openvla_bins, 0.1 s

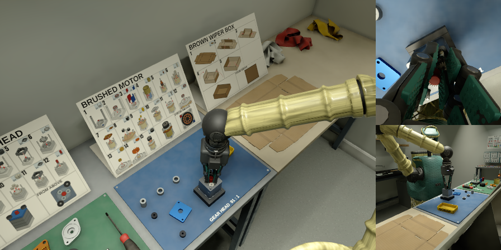R 76 154 928, -2 67 75, 100 6 -2, 13. Camera 890, 1 -67 -74

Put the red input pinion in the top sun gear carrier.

128 128 128 128 129 129 53
